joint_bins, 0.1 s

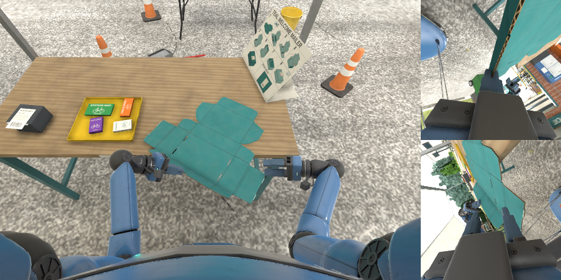R joints 34 6 80 69 -110 0, 442 -223 871, 18 93 -32, -26 -26 -93, 44. L joints 12 -5 104 49 -97 42, 433 122 865, 15 -73 -66, 67 -42 61, 3. Torso joints 697. Base. Head 0 57. Camera 100 0 1609, 54 0 -84, 0 -100 0

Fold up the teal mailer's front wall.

126 134 108 125 135 115 120 132 128 127 128 119 120 0 128 128 128 128 128 128
